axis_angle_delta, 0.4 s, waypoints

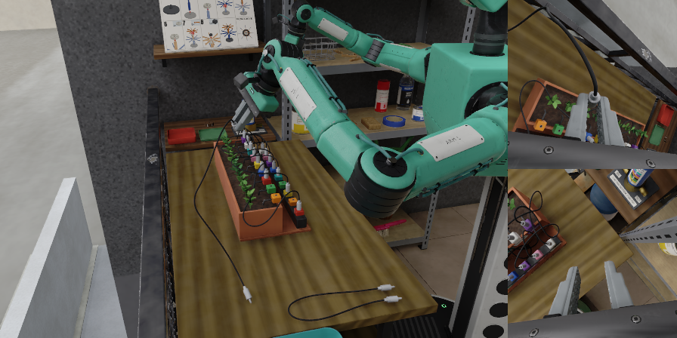R 589 -524 1203, 29 -11 -95, -21 -98 5, 30. L 684 165 1206, 54 -20 -82, 50 -70 50, 12. Base. Camera 535 1141 1569, 10 -89 -45, -99 -10 -2

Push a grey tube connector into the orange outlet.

right position: 0.0 0.0 0.0
left position: -6.4 -8.3 -11.4; rotation: 0.63 -0.33 -0.70 23.7; gripper: 0.0
base: 0.0 0.0 0.0
